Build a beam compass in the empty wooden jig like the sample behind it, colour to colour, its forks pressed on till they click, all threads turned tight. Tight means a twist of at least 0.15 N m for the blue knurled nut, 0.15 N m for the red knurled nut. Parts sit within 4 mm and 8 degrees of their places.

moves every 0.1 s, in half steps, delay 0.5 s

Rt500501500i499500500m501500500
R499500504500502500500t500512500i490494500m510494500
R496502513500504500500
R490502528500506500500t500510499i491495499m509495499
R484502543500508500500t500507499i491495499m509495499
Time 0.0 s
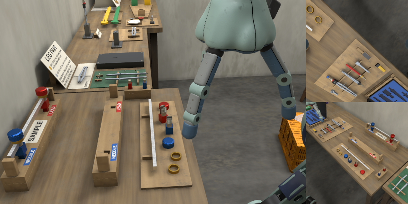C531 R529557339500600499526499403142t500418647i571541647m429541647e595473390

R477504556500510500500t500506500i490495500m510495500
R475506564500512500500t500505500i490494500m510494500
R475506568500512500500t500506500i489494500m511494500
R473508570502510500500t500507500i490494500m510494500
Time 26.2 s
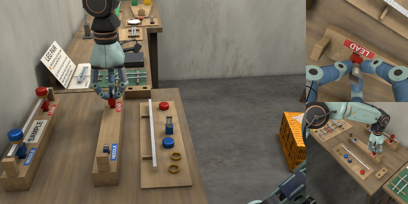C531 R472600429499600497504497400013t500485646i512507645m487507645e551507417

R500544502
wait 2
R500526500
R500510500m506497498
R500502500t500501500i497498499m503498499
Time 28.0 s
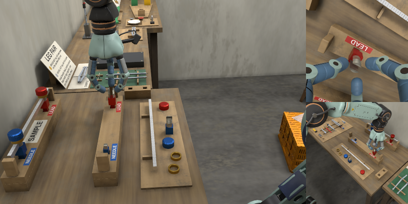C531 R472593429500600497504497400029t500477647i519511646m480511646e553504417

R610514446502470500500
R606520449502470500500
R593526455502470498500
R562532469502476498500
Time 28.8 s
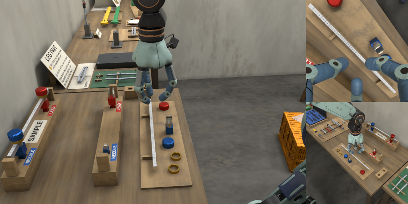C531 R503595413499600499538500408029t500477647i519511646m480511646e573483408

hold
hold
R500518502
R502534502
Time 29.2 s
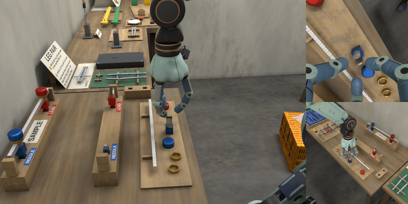C531 R511602409500600500547500412030t500477647i519511646m480511646e575481406

R502536500
R500532500t500505500i496498500m504498500
R500526500
R500514500i496498500m504498500
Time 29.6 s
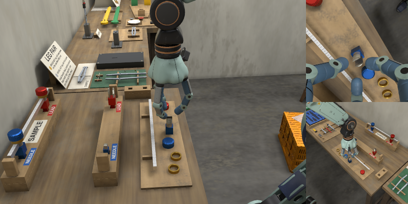C531 R510603410500600500547500412030t500477647i519511646m480511646e575482406

R500506500t500504498i496497498m504498498
Rt500501500i500499500m501500500
Ri500500501
Rt500503501i497499501m502499501
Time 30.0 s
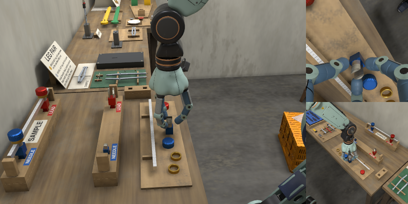C531 R511611410500600500547500412026t500480647i518510647m482510647e571485406

Rt500505500i496498500m503498500
Rt500505500i495497500m504497500
Rt500501500i499499500m502499500
Rt500503498i495497497m504497498
Rt500506497i492495495m507496496
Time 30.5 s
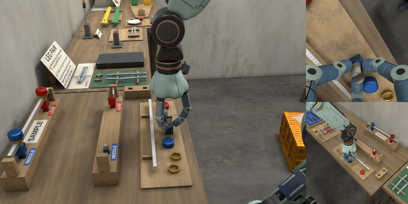C531 R511612410500600500547500412019t500483646i515508646m485509646e569486406

hold
Rt500506497i494496496
hold
hold
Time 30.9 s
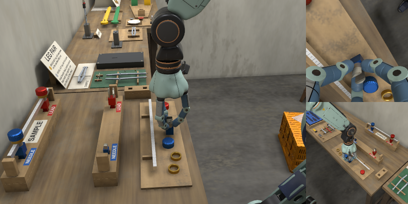C531 R511612410500600500547500412014t500486647i513508648m486508647e570486406

R500490500
R498478498500502500500
R491462493500514500500
R482450484500530500500
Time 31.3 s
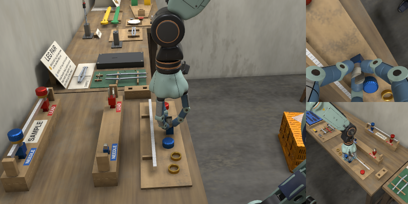C531 R511612410500600500547500412012t500487647i512507646m487508647e569486406

R461446467500554500500
R443450453500572500500
R429456441500580500500
R422460434500582500500
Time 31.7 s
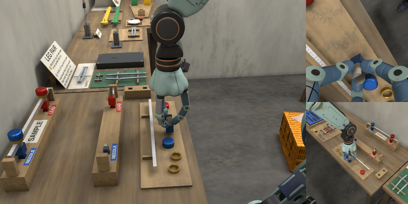C531 R510610410500600500547500411012t500487646i512507646m487508647e571485406

R420466432498580500500
R418472433498582500500
R425480438500582500500i494497497m506495496
R436486446500578502500
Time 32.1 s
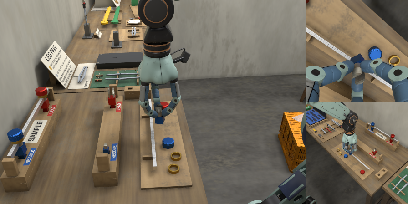C531 R502598403500600500511500401012t500487646i512507646m487508647e572484404

R457494466500560502500
R475502479498540502500
R486510490498520502500
R496514499500506500500t500503499i496497499m505496498
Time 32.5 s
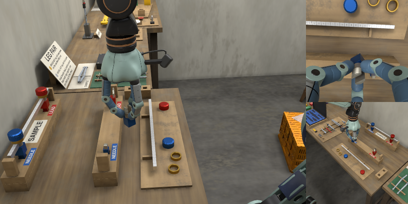C531 R485591389501600500451500413012t500487646i512507646m487508647e563493399

hold
Rm505496497
R500500500t500504498m505497497
hold
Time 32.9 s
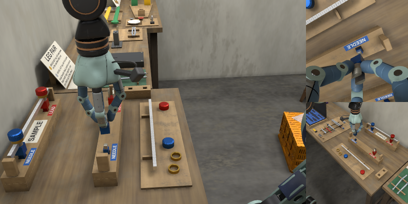C531 R475589380501600499417500444013t500487646i512507646m487508646e556502395

R500502500
R502514500498502502500
R502526500499504504500
R502524500
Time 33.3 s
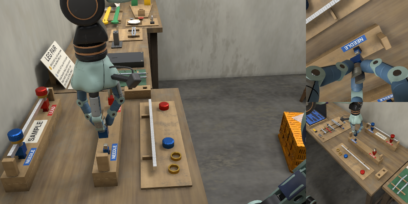C531 R474591380501600499416501446013t500486647i512507647m487507647e555503395

R502520500
R500516500
R500514500
R500510500
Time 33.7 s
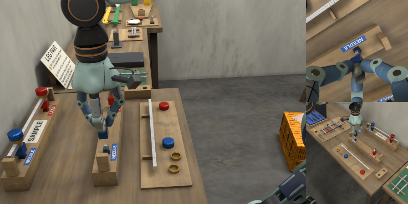C531 R474592380500600499415500447013t500487647i512507647m487508646e555503395

R500510500
R500510500
R500508500
R500504500
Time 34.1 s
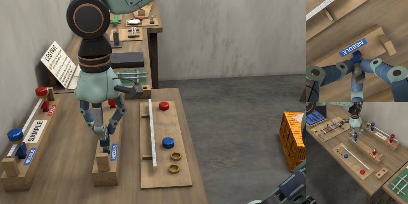C531 R474597380499600499415499448013t500487647i512507647m487508646e555504395

hold
Ri495497497m506496497
Rt500505498i494496497
R500504500i494496496m507496496
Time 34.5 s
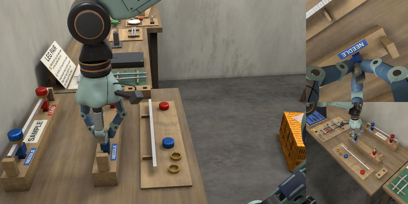C531 R474600380499600499415499448013t500487647i512507647m487508646e554505394

R500510500
R500516500
R502522500
R502526500
R500532500
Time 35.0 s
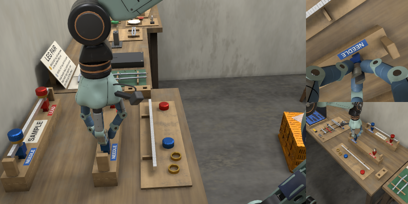C531 R474600380499600499415498448013t500487647i512507647m487507646e554505394

R500534500
R502534500
hold
hold
